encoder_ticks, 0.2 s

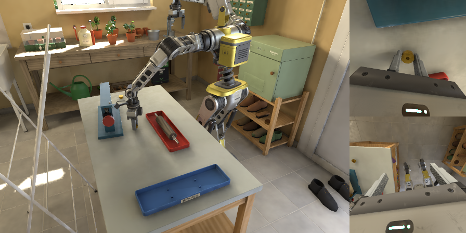R joints 126 3 -100 67 -54 97 -117, 436 32 412, 0 0 -100, 0 -100 0, 110. L joints 66 116 -122 83 116 -40 -3, 55 656 19, 0 0 -100, 72 -70 0, 31. Torso joints 430. Base. Camera -908 1183 720, 66 -56 -51, -65 -76 0
3480,2077,906,2810,1434,3149,721,110,2800,3371,665,2987,3362,1588,2015,31,430,0,0,2048

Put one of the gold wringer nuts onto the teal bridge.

3480,2078,906,2811,1434,3148,721,110,2757,3407,736,3017,3354,1553,2084,0,430,0,0,2048
